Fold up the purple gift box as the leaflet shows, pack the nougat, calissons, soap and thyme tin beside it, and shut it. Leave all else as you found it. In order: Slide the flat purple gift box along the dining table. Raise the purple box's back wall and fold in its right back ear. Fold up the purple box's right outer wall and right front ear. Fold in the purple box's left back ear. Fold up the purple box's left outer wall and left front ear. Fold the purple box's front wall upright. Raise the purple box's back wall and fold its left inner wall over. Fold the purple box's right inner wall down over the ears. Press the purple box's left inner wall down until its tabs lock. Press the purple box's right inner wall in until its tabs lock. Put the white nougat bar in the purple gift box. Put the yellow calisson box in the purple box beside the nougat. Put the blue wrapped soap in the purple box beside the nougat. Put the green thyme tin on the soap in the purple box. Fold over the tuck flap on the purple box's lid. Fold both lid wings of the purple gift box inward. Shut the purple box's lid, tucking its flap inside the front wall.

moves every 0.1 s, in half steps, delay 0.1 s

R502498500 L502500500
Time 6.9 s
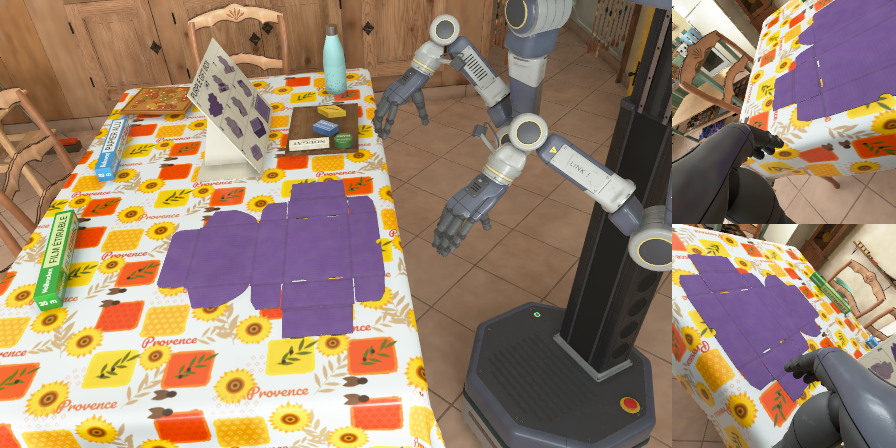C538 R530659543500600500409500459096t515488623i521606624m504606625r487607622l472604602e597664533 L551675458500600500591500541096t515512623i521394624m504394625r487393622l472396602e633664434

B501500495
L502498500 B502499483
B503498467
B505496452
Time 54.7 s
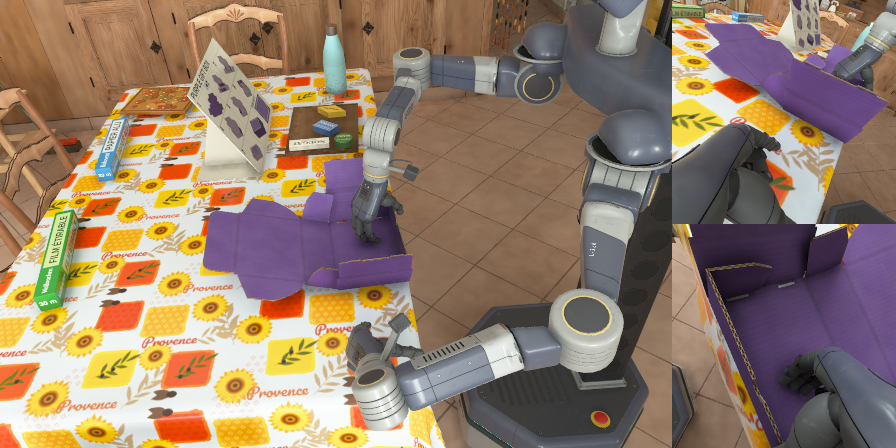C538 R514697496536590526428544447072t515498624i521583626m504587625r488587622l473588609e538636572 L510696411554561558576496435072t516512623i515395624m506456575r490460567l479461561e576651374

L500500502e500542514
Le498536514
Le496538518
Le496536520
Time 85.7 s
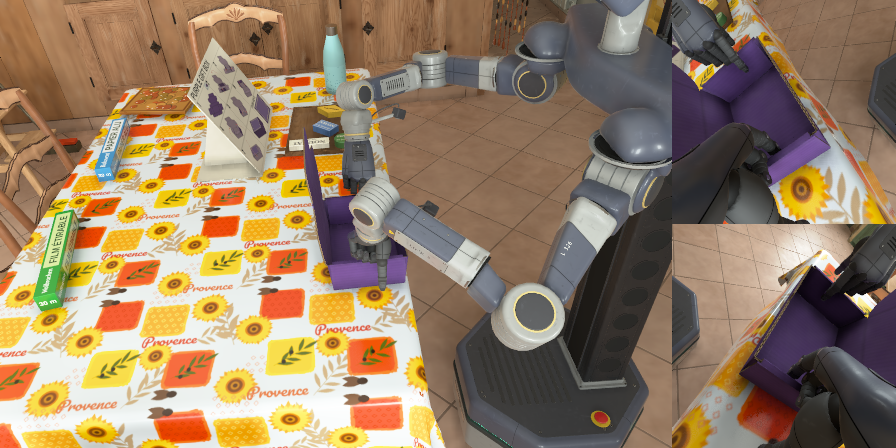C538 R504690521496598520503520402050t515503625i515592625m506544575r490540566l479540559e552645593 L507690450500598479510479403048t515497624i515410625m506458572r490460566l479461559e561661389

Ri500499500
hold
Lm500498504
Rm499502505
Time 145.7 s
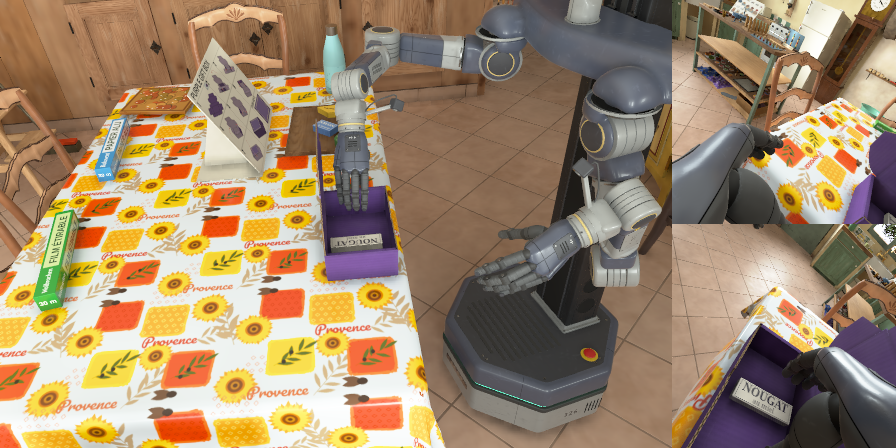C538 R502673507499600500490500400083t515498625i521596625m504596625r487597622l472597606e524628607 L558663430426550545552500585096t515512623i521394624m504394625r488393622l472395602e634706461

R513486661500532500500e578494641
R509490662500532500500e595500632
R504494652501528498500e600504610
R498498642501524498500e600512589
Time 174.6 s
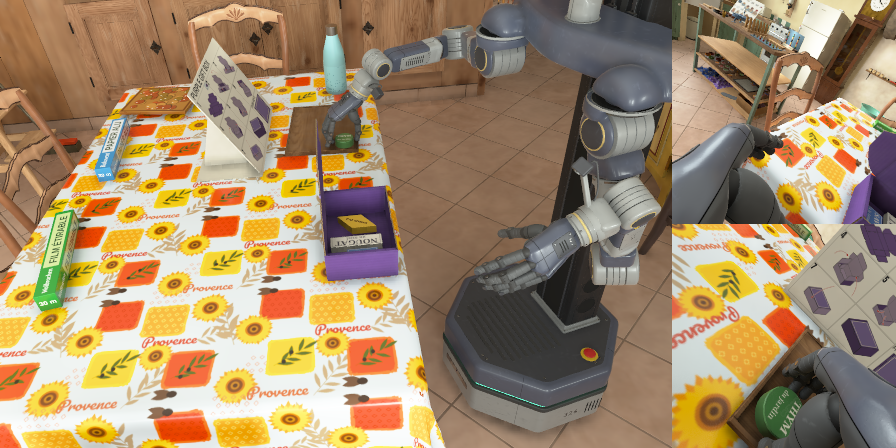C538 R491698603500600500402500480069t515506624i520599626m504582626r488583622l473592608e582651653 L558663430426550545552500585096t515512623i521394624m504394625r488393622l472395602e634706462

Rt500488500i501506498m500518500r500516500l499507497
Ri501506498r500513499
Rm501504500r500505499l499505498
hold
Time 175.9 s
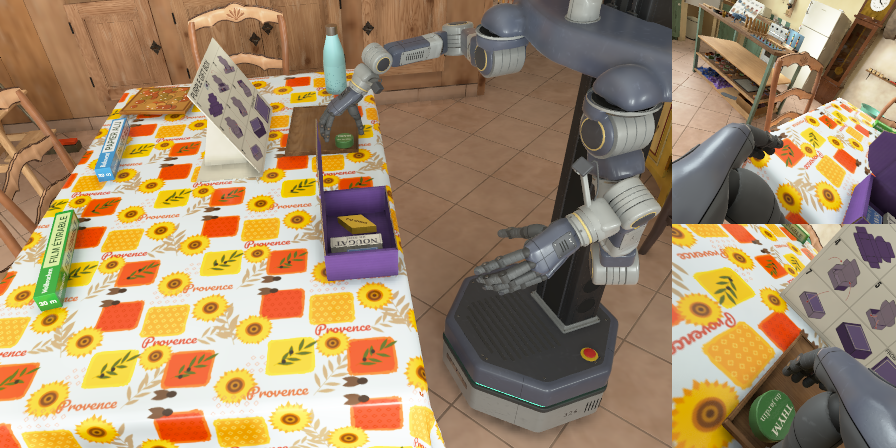C538 R491692603500600500402500480090t515494624i521599626m504599626r487600621l472600605e581646653 L558663430426550545552500585096t515512623i521394624m504394625r488393622l472395602e634706462

R502466501
R502480501
hold
hold
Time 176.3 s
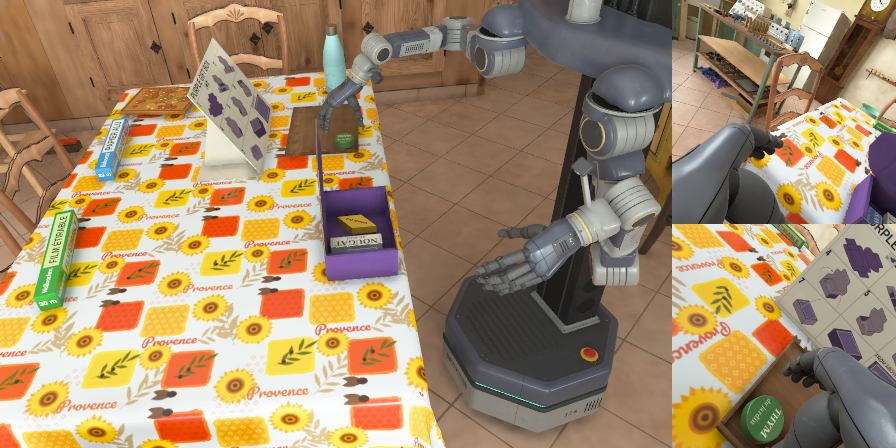C538 R491687603500600500402500480090t515494624i521599626m504599626r487600621l472600605e581644654 L558663430426550545552500585096t515512623i521394624m504394625r488393622l472395602e634706462

R502528499t500504500i500497500m500497500r500495500l501497502
R504554499t500505500i500496500m500496500r500494500l501496502
R504552499t500505500i500496500m500496500r500494500e507528496
R502536501t499504500i500496500m500496500r500494500l500498501e505516497
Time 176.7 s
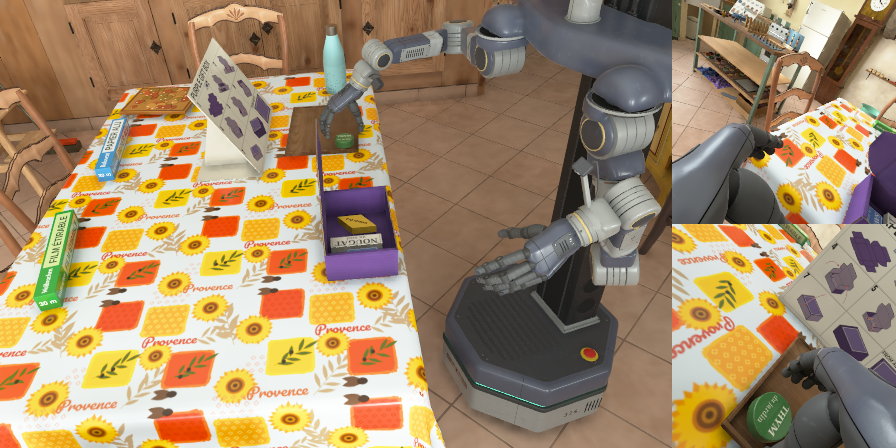C538 R492695603500600500402500480082t516499625i521595626m504596626r488595621l473597606e582649653 L558663430426550545552500585096t515512623i521394624m504394625r488393622l472395602e634706462

R502518501t499505500i500496500m500496500r500494500l500496502e502508499
Ri500496500m500495500r500494500e502502501
Rt500504500i500496500m500495500r500494500l500496502
R502498499t500504500i500496500m500495500r500495500l500497501
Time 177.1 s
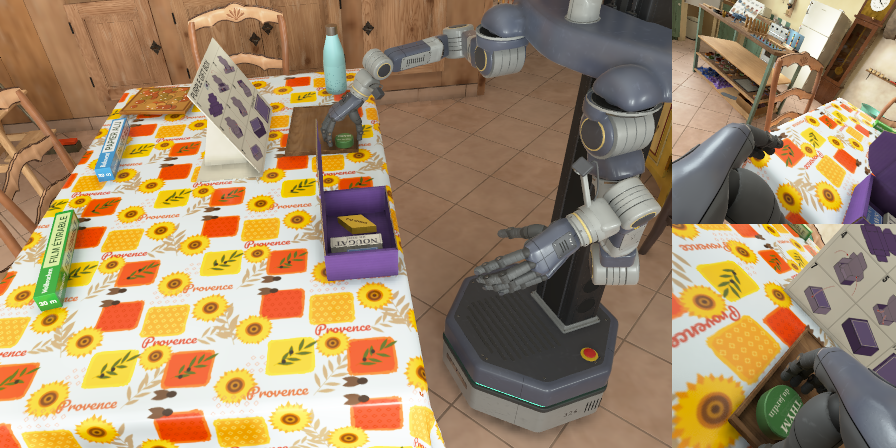C538 R492698603500600500402500480072t515504625i521590626m504591626r488587621l473592608e583650653 L558663430426550545552500585096t515512623i521394624m504394625r488393622l472395602e634706462

Rt500504500i500496500m500495500r500495500l500496501
Rt500504500i500496500m500495500r500495500l500496500
Rt500504500i500496500m499495500r500495500l500498500
Rt500504500i500496500m499495500r500495500l499501499
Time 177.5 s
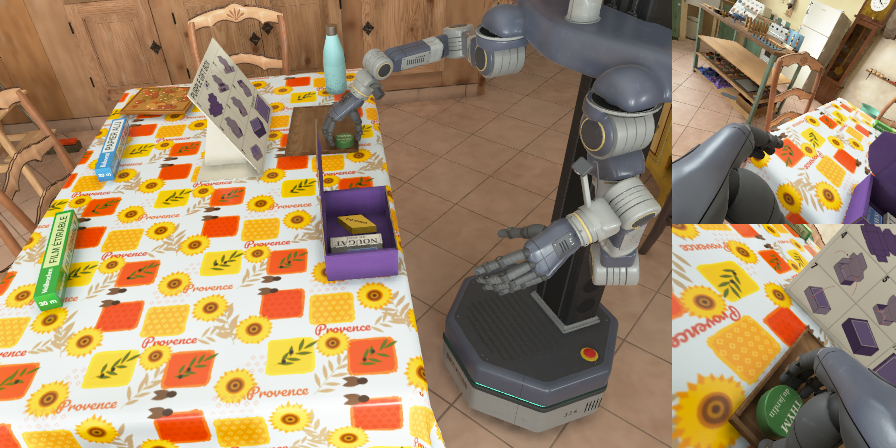C538 R492698603500600500402500480061t515508625i521585626m504584626r488581621l473584611e582650653 L558663431426550545552500585096t515512623i521394624m504394625r488393622l472395602e634706462

Rt500504500i500496500m500495500r500495500l499503498
Rt500504500i500495500m500494500r500495500l499504498
Rt500504500i500495500m500494500r500495500l499504498
Rt500499500i500495500m500500499r500495500l499508498
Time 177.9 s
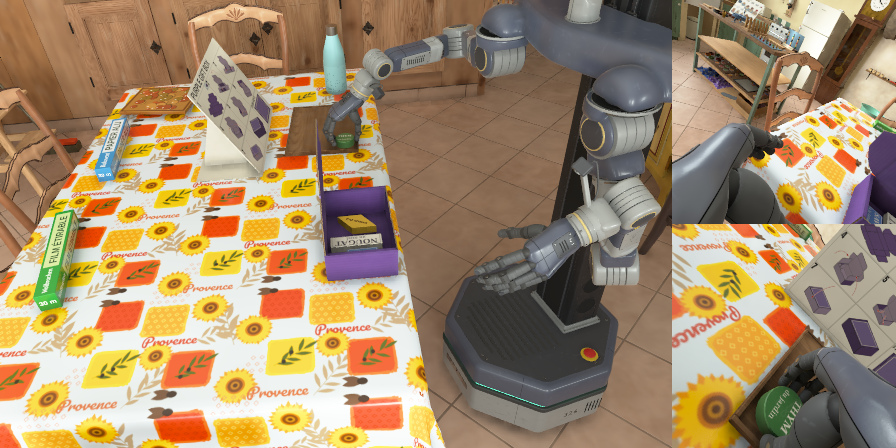C538 R492698603500600500402500480053t515512625i521581626m504579626r488575621l474582611e582650653 L558663430426550545552500585096t515512623i521394624m504394625r488393622l472395602e634706462

Ri500495500r500496500
Ri500494500r500496500
R502496501t500505500i500499500m500498500r500501500
R502480499t501511499i500499499m500497500
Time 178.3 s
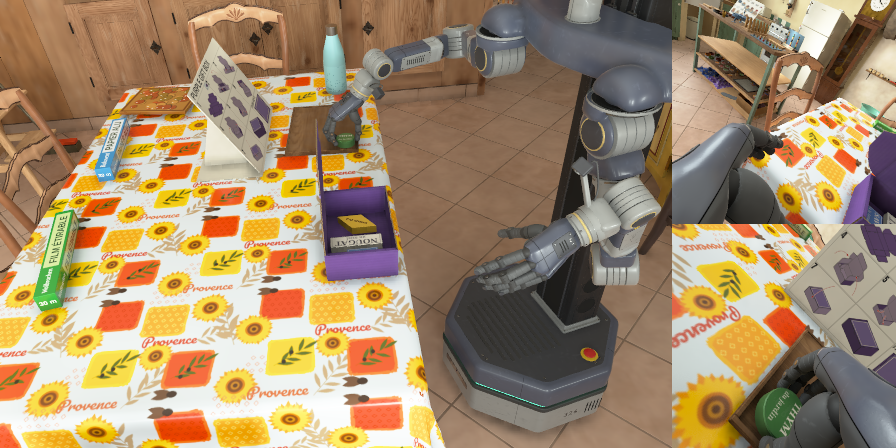C538 R492698603500600500402500480052t515510625i521575626m504579625r488570621l472590609e582650653 L558663430426550545552500585096t515512623i521394624m504394625r488393622l472395602e634706462

R501458496t501516499i500496499m500496500
R503438484t501513499i500494499
R506426468t500512499i500492499m500494499r500498500e476456503
R513432443t500511499e466456500
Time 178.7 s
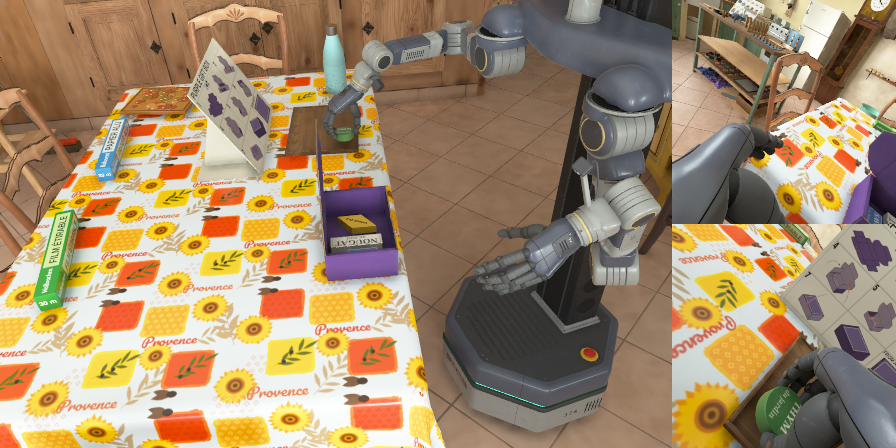C538 R492688601500600500402500480049t515514625i521577625m504579625r488572622l472590609e579644653 L558663431426550545552500585096t515512623i521394624m504394625r488393622l472395602e634706462

R522444415e452460494
R531452386e429460485
R537458367e402456466
R539466353e381454445
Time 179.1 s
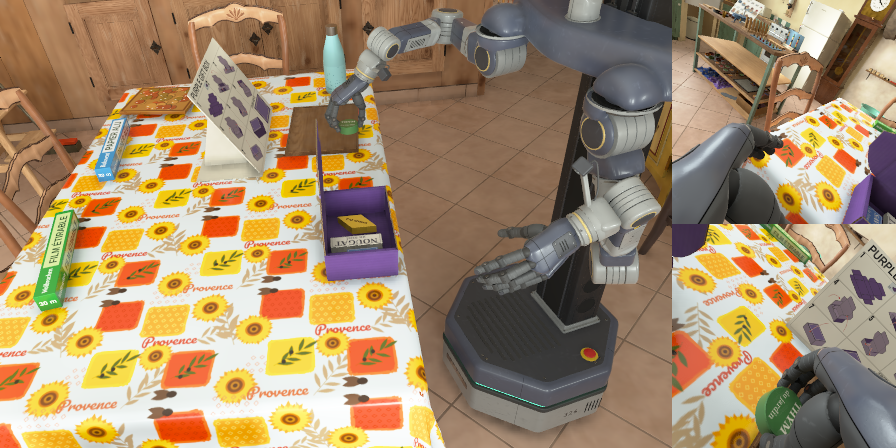C538 R497676580500600500402500480049t515513625i521576625m504578625r487571622l472590609e564634649 L558663431426550545552500585096t515512623i521394624m504394625r488393622l472395602e634706462

R534472347e368458420
R527482351e370464397
R519492355e383470378
R511498357e399476364
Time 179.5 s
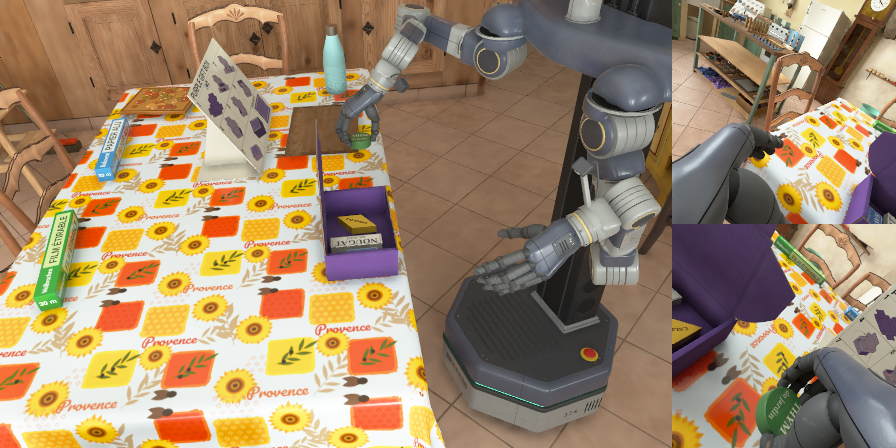C538 R504671547500600501402500480049t515513625i521576625m504578625r487571622l472590609e536626627 L558663430426550545552500585096t515512623i521394624m504394625r488393622l472395602e634706462

R505500353e417482355
R502502350e435492350
R500504351e455498348
R500508356e474502354
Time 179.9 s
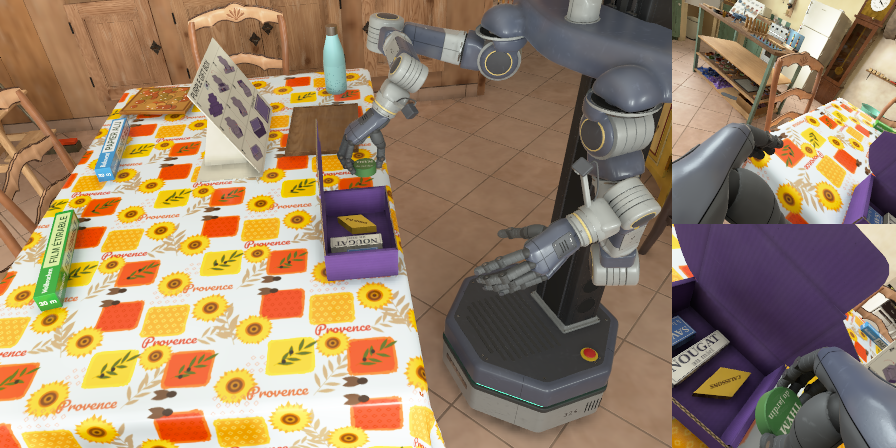C538 R504672514500600500402500480049t515513625i521576625m504578625r487571622l472590609e521623594 L558663430426550545552500585096t515512623i521394624m504394625r488393622l472395602e634706462

R498510363e490508363
R495510379e502508384
R494514398e510512400
R489522419e512520420
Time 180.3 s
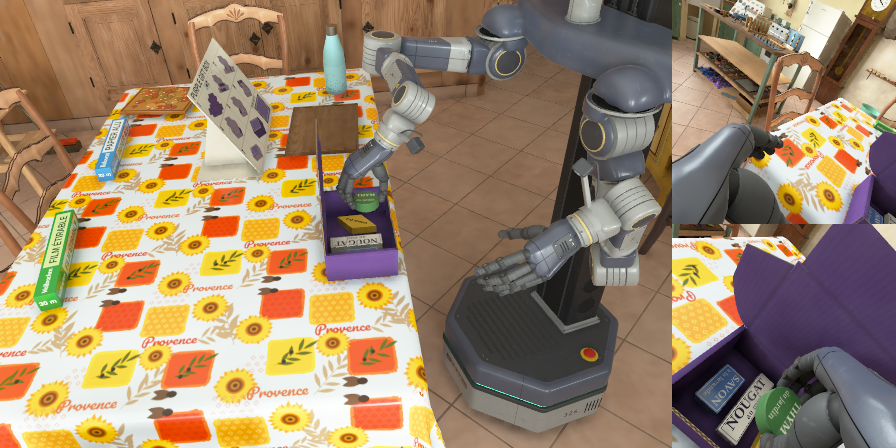C538 R503674485500600501402500480049t515513625i521576625m504578625r487571622l472590609e521625567 L558664430426550545552500585096t515512623i521394624m504394625r488393622l472395602e634706462

R487530440e512520441
R490522470
hold
hold
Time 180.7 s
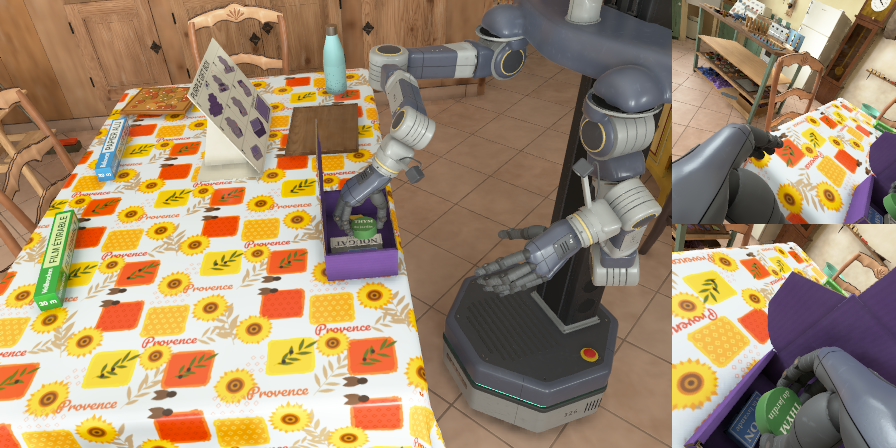C538 R501679474500600500402500480049t515513625i521576625m504578625r487571622l472590609e522627559 L558664430426550545552500585096t515512623i521394624m504394625r488393622l472395602e634706462

Rt499512498m501495499r500498500
hold
hold
hold
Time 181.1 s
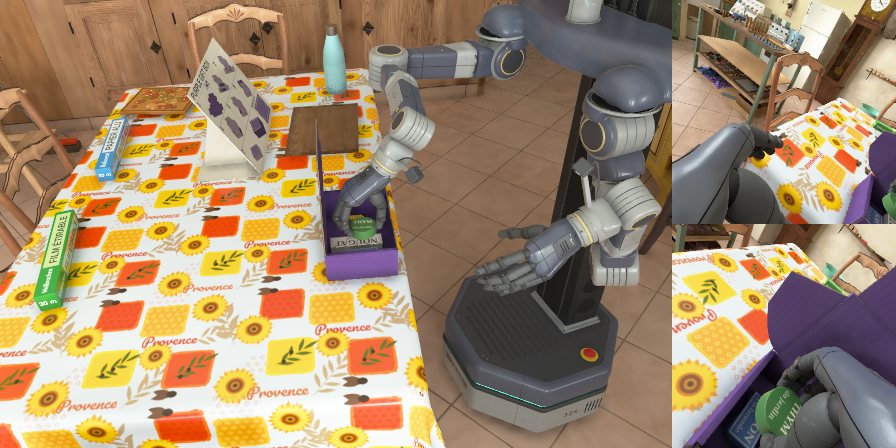C538 R501679474500600500402500480049t515513624i521576625m504578625r487571622l472590609e522627559 L558663430426550545552500585096t515512623i521394624m504394625r488393622l472395602e634706462

hold
hold
R496526501
R490552499
R492562500
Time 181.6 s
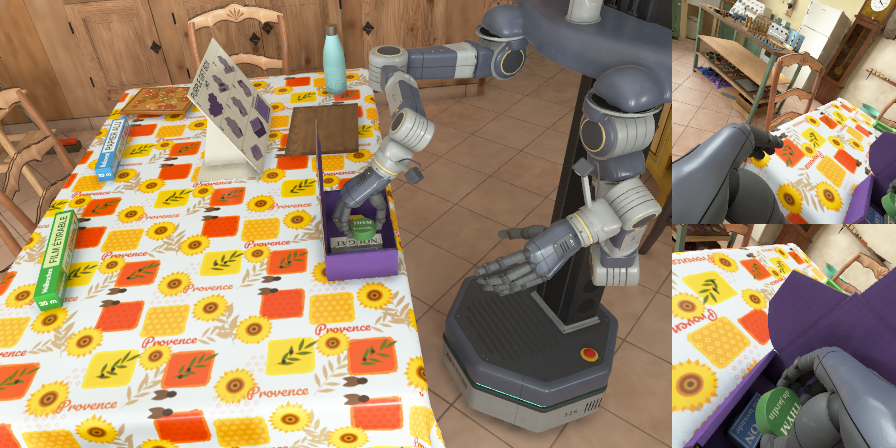C538 R500683474500600500402500480049t515513624i521576625m504578625r487571622l472590609e522631559 L558663430426550545552500585096t515512623i521394624m504394625r488393622l472395602e634706462

R498558501e501528498
R501542502e501518498
R501526502e501510498
R501510502e501504498
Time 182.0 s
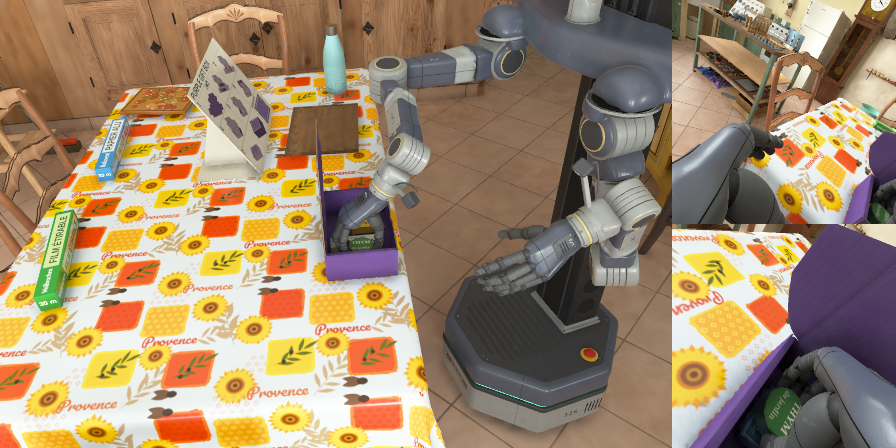C538 R499694474500600500402500480049t515513624i521576625m504578625r487571622l472590609e522635558 L558664430426550545552500585096t515512623i521394624m504394625r488393622l472395602e634706462

Re500506500
R501504502t501513499i499494499r501500500
hold
Rt501510499i500496499m500496499
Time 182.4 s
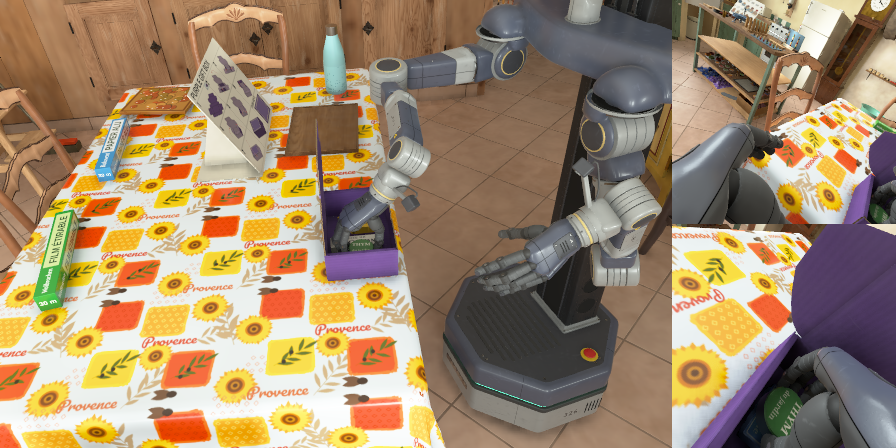C538 R499695474500600500402499480049t515513624i521576625m504578625r488571622l472590609e522636558 L558663430426550545552500585096t515512623i521394624m504394625r488393622l472395602e634706461

Rt500503500i500498500m500499500r499500500
Rt500499500i500501500m500501500l500501500
Rt500498500i500502500m500502500r500502500l500502499
Rt500497500i500503500m500503500r500504500l500504499
Rt500496500i500504500m500504500r500505500l500503499
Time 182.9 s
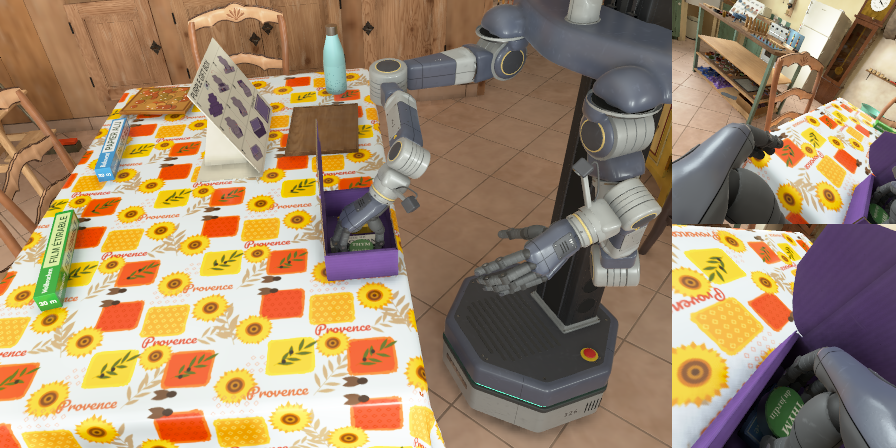C538 R499695474500600500402500480054t515510624i521578625m504580625r487573622l473591609e522636558 L558664430426550545552500585096t515512623i521394624m504394625r488393622l472395602e634706461

Rt500496500i500508500m500506500r500513500l500505498
Rt500499500r500512500l500501500
Ri500504500l500498501
Rl500496502
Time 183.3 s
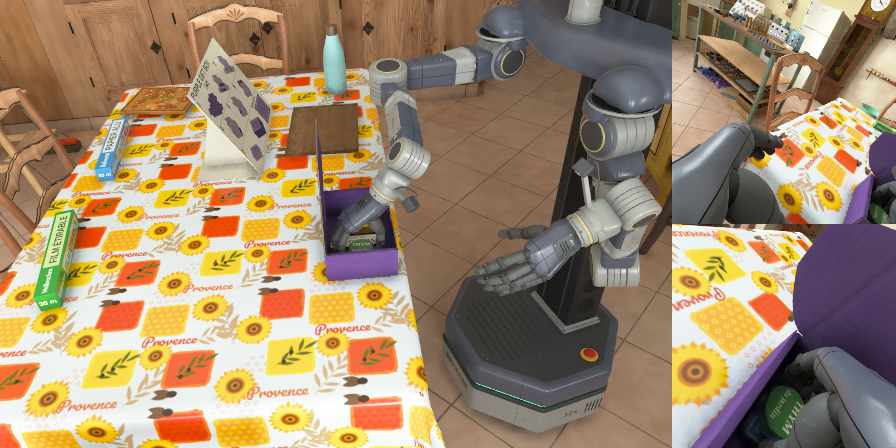C538 R499695474500600500402500480063t515507624i521585625m504585625r487585622l472594607e522636558 L558663430426550545552500585096t515512623i521394624m504394625r488393622l472395602e634706461

Rl500496501
Rl500497501
R501494502l500498500
R501478502
R503456505
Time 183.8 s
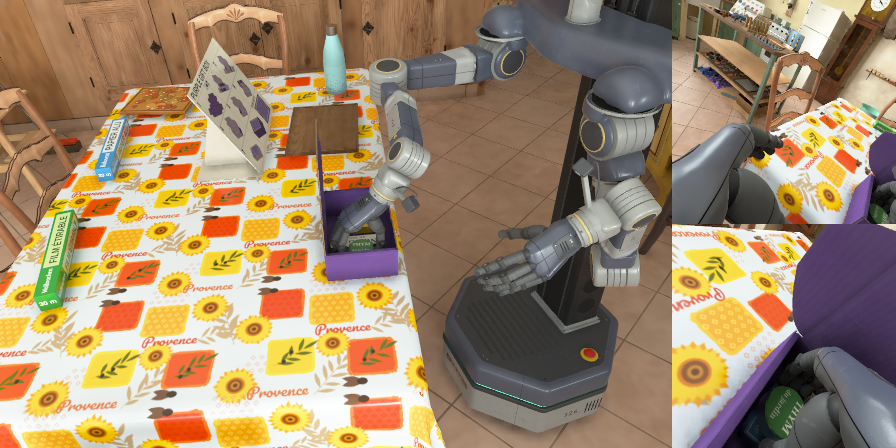C538 R499694474500600500402500480063t515508624i521586625m504586625r487586622l473588609e522635558 L558663430426550545552500585096t515512623i521394624m504394625r488393622l472395602e634706461

R505426516e496462513
R507408525e495450524 Le499498504
R504438520e497468516
R503480509e500490506 Le500504494
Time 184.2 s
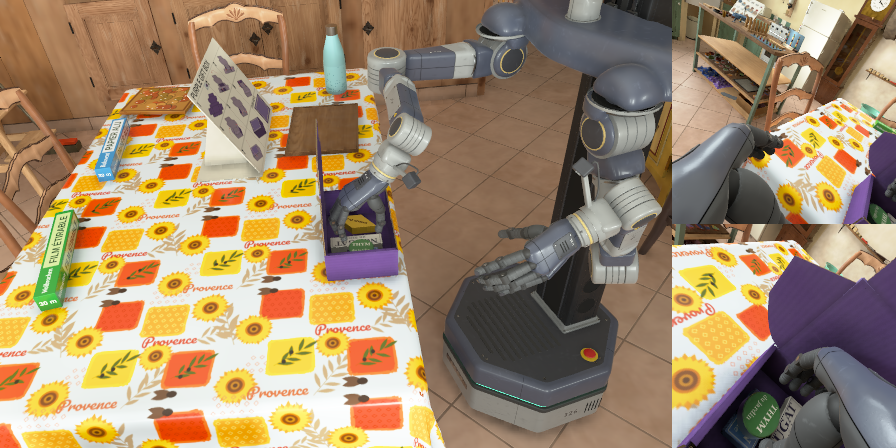C538 R500680477500600500402499480063t515508624i521586625m504586625r487586622l473588609e522628562 L558663430426550545552500585096t515512623i521394624m504394625r488393622l472395602e634705463

hold
hold
hold
B500501499
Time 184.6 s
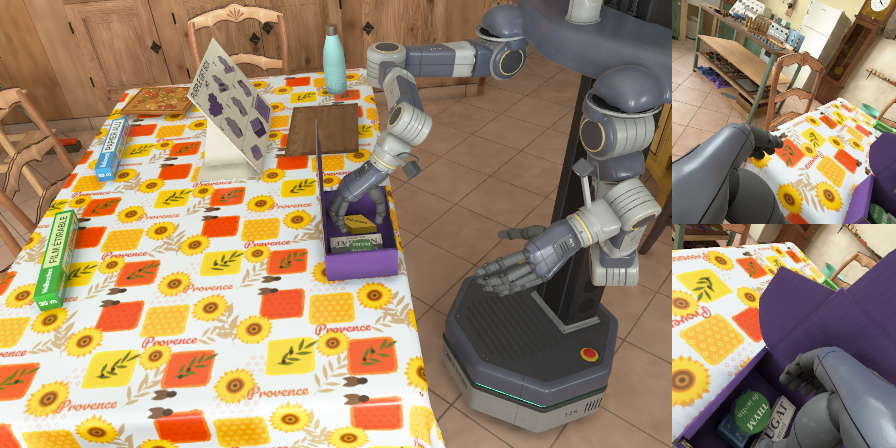C538 R500678477500600500402500480063t515508624i521586625m504586625r487586622l473588609e522627562 L558663430426550545552500585096t515512623i521394624m504394625r488393622l472395602e634706462

R501500502500498500500 B500502498
R503500503 B501504497
R505498504500498500500 B501505495
R503498503500498500500 B501506493
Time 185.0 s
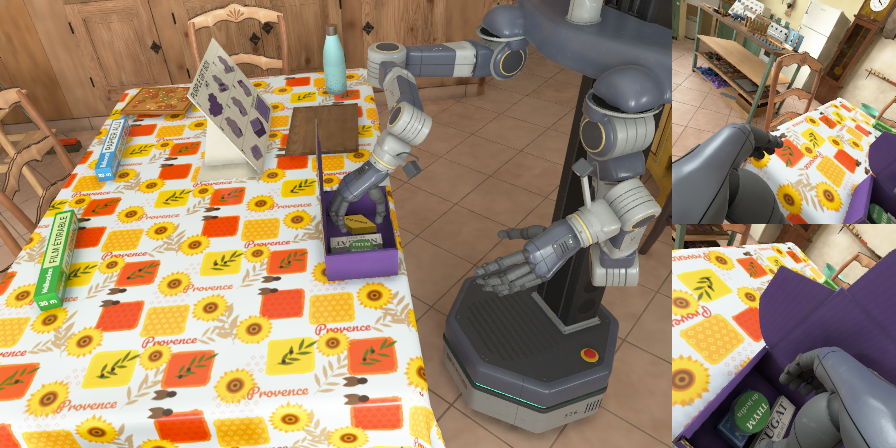C538 R500678478500600500402500479063t515508624i521586625m504586625r487586622l473588609e522627562 L558663430426550545553500585096t515512623i521394624m504394625r488393622l472395602e633706460

R505498504500498500500 B501508492
R507498504500496500500 B502509492
R508500502500496500500 B502510491
R507500504500496500500 B502511489
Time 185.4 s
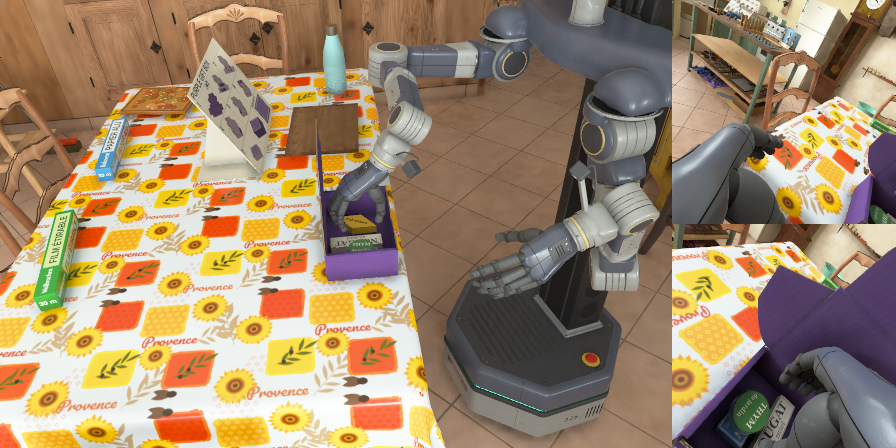C538 R500678478500600500402500479063t515508624i521586625m504586625r487586622l473588609e523627562 L556663428428550547555500584096t515512623i521394624m504394625r488393622l472395602e631706456

R509498506500494500500 B502512488
R509498504500494500500 B503513487
R509498504500494500500 B503514486
R509500506500494500500 B503515486
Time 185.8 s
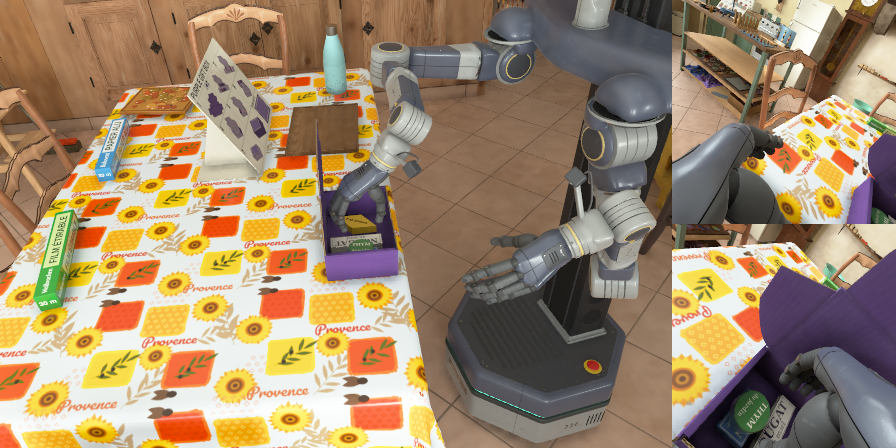C538 R500678478500600500402500479063t515508624i521586625m504586625r487586622l473588609e524627562 L552663425429550550558500582096t515512623i521394624m504394625r488393622l472395602e629706450

R509500506500494500500 B502515486
R509498506500494500500 B503515485
R511498506498494500500 B503516484
R509498508498494500500 B503516484
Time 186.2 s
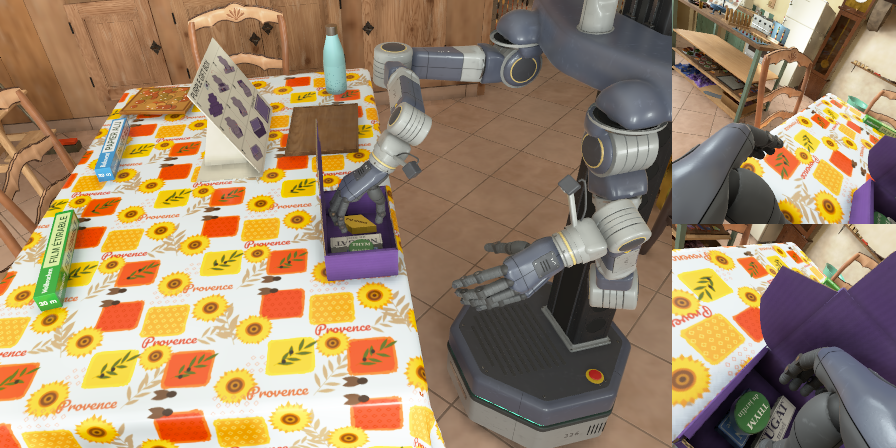C538 R500678478500600500402500479063t515508624i521586625m504586625r487586622l473588609e526627563 L548663422432550553562500579096t515512623i521394624m504394625r488393622l472395602e626706444

R509500506500494500500 B503516484
R511498506500494500500 B503516485
R509498505500494500500 B503516485
R509498505500494500500 B503515485
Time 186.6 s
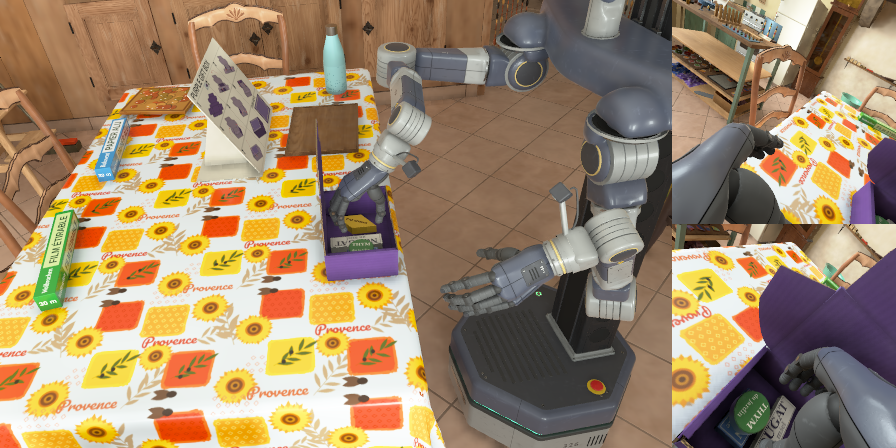C538 R500678478500600500402500479063t515508624i521586625m504586625r487586622l473588609e528627562 L543663419435550557565500576096t515512623i521394624m504394625r488393622l472395602e622706437

R511498505500494500500 B503514485
R509500507500496500500 B503514486
R509500507500496500500 B503514487
R508498505500494500500 B502513488
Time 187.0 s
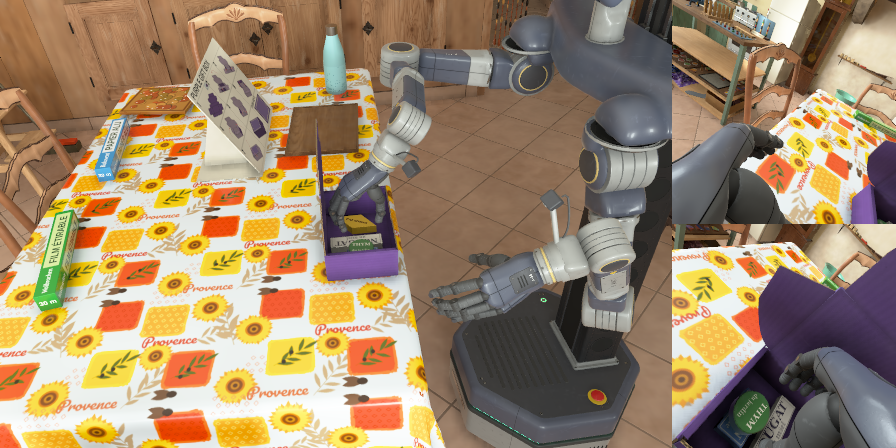C538 R500678478500600500402500480063t515508624i521586625m504586625r487586622l473588609e530628562 L538663416437550559569500573096t515512623i521394624m504394625r488393622l472395602e618706431

R508498505 B502512488
R508498505500496500500 B502511489
R508498505500496500500e501494508 B502509491
R506500504500496500500 B501508492
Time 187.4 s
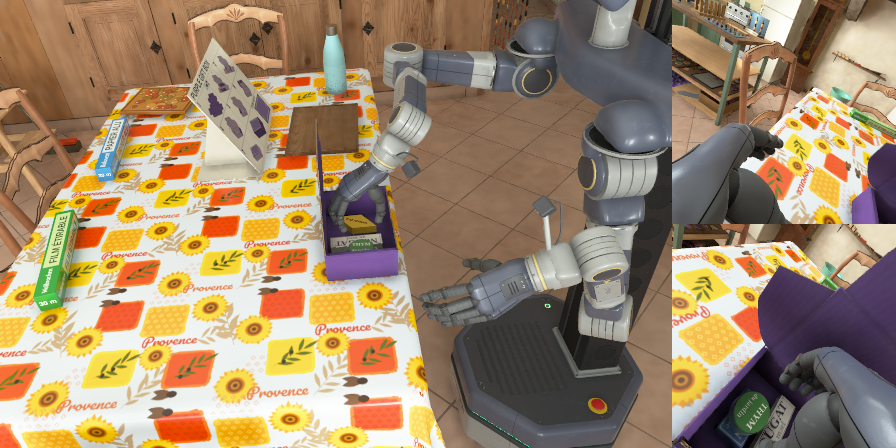C538 R500678478500600500402500480063t515508624i521586625m504586625r487586622l473588609e532627562 L535663414439550562571500570096t515512623i521394624m504394625r488393622l472395602e615706426

R506498504 B501507493
R506498504 B501506494
R504498502498498500500 B501504496
B501503497
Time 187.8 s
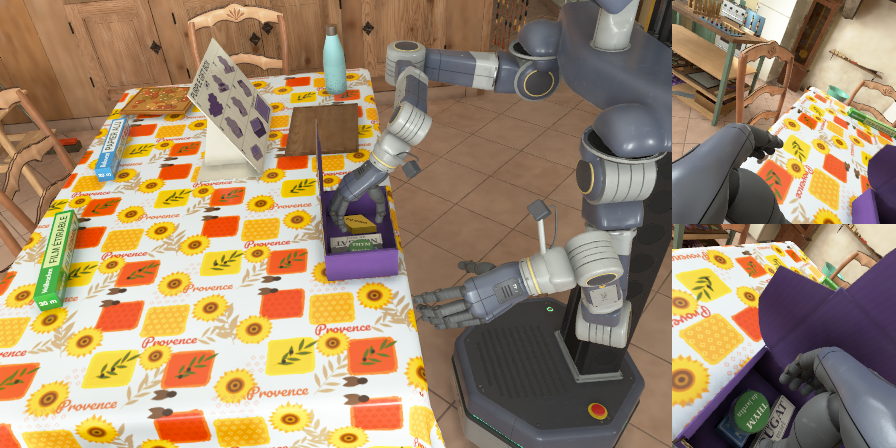C538 R500678478500600500402500480063t515508624i521586625m504586625r487586622l473588609e533627562 L533663413441550563573500569096t515512623i521394624m504394625r488393622l472395602e613706424

hold
hold
hold
R509448518498504516500t500505500i500495500m500496500r500496500l500495500 L488498512480528509500t500490502i500504501m500504500r500504500l500503502
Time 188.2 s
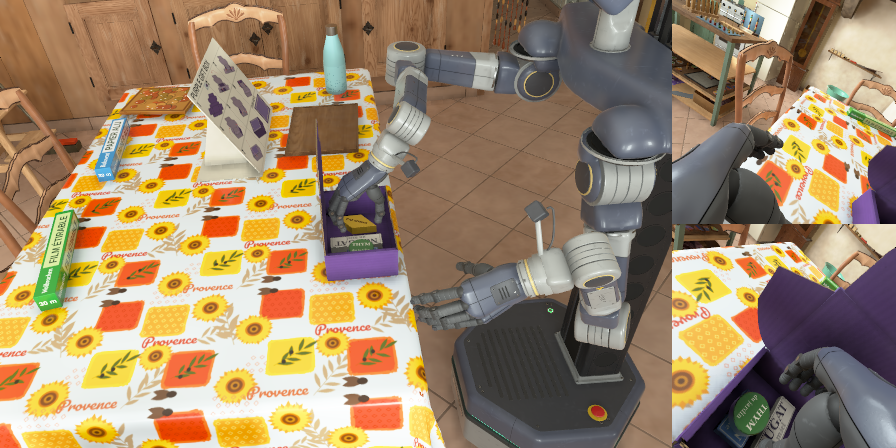C538 R499678478500600500402500480063t515508624i521586625m504586625r487586622l473588609e533627562 L532663413441550563573500568096t515512623i521394624m504394625r488393622l472395602e613706423

R517398533495510532500t500506500m500490500r500490500l500494500e513448528 L471498523461554519500t500483502i500512501m500512500r500512500l501509505
R515382536495512536500i500495500m500495500r500495500l500494500e519432531 L467498531455562521500t500484501i500514501m500512500r500512500
R507384536495512532500t500505500i500495500m500495500r500495500l500495500e521438525 L467498537455564521500t500489500i500511500m500512500r500511500l501509504
R489376536497512522500i500495500m500497500r500497500e521444521 L465500541455564521500t500490500i500511500m500512500r500511500l500509503
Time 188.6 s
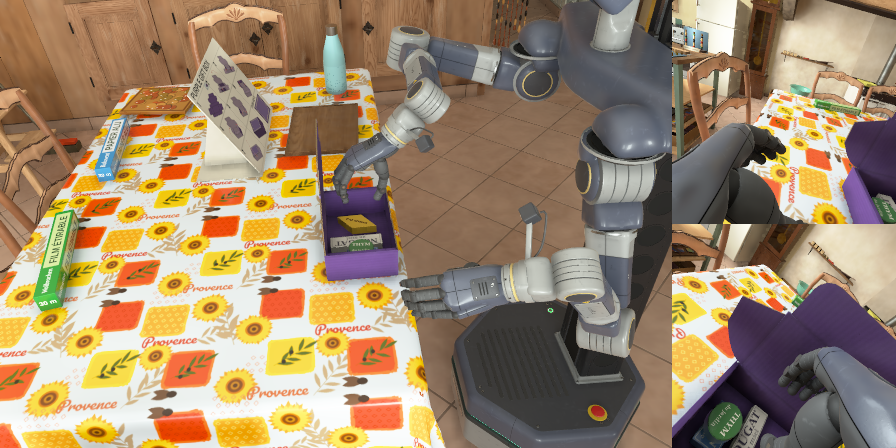C538 R501657484478598497403478487051t515513624i521580625m504579625r487579622l473581609e537614569 L527664418460562567591524532074t515496625i521408626m504406625r488405622l472404606e610702411

R471372537500510514500t500504500e514470512 L465502545455562523500t500494500i500511500m500512500r500512500l500509502
R455390533500510510500t501504500e506486504 L467504549455562523500t500495500i501509500m500506500r500511500l500507501
R443416524500510508500t500502500e504482496 L468506553455562521500t500497500m500505500r500505500l500506500
R432450512500506506500t500503500i500498500m500499500e500488490 L468506557455562521500t500497500r500503500l500505500
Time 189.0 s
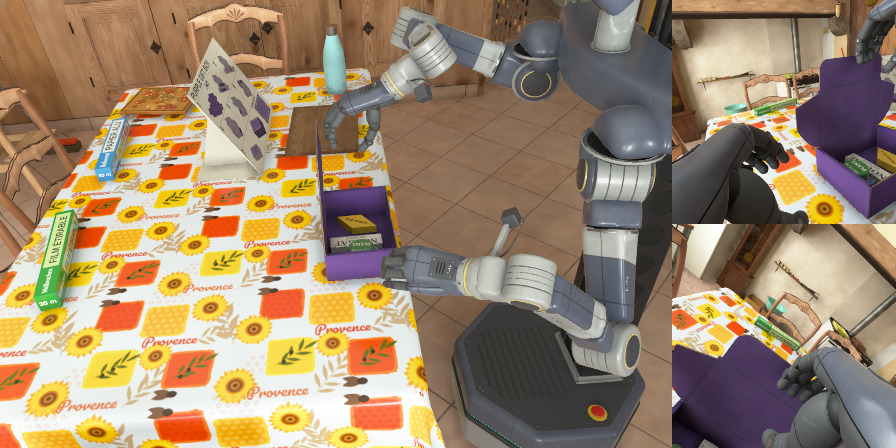C538 R493632491468595498405468495043t515518624i521576625m504576625r487576622l473579609e539608570 L519665428480579557588541475054t515488625i521420626m504418625r488419622l473415609e600693398

R432480502t500499500i500499500m499500500e494504486 L468508559457562523500t500497500i500503500
R456496501t500499500e494508490 L470510561459562519500t501487498i499508499m500504499
Ri500501500 L470512565462562515500t500499500i500499500m500501500
L470518571468560511500t500503500
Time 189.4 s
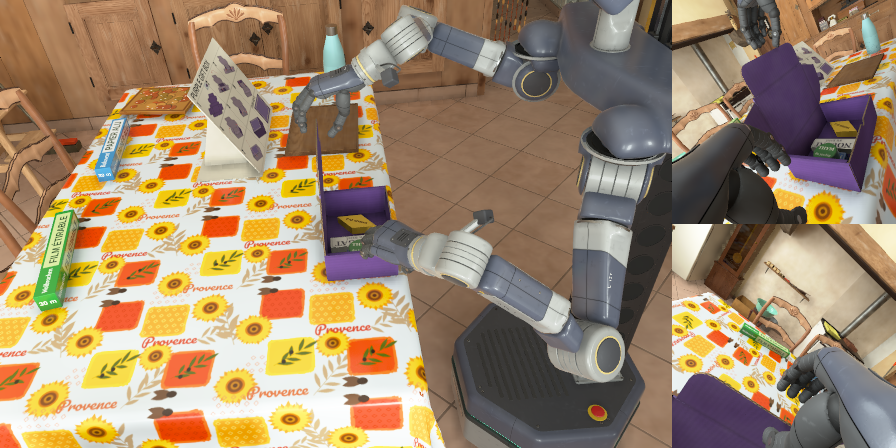C538 R481627491466594499406466497042t515518624i521575625m504576625r487576622l473579609e539609568 L512668440491593536557535426040t516479624i521426625m504422625r488421622l473419609e583680391

L470528577472558507500
Rm501500500 L468536581472558503500
L470536579472552503500
L483522550484532504500
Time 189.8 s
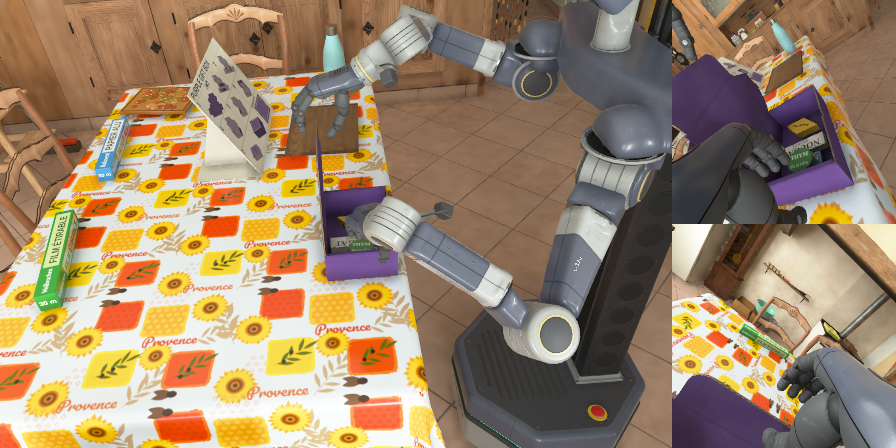C538 R481627491466594499406466497043t515518624i521576625m504576625r487576622l473579609e539609568 L505675456499599517516517403049t515485624i521421626m504421625r488421622l473419609e563670397

L498506516
L504498500500500502500
hold
hold
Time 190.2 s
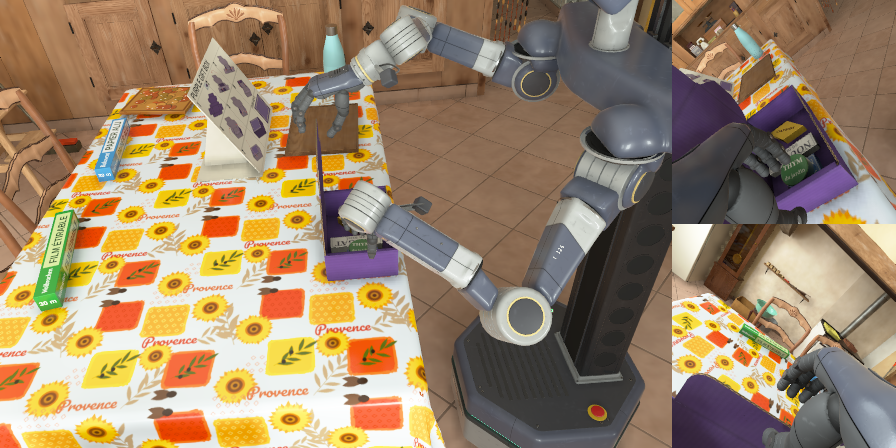C538 R481627491466594499406466496043t515518624i521576625m504576625r487576622l473579609e539609568 L504677460499599512506512401049t515485624i521421626m504421625r488421622l473419609e561669398

hold
hold
R502498502 L500498502
hold
hold
